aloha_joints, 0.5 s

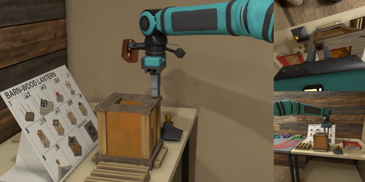R joints 28 3 92 0 85 -37, 617 -300 204, 0 0 -100, -15 99 0, 23. Camera 160 847 518, 40 -88 -24, -91 -41 -2
[0.495, 0.057, 1.597, -0.002, 1.484, -0.642, 0.21]

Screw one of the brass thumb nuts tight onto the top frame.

[0.495, 0.059, 1.596, 0.000, 1.487, 0.487, 0.12]
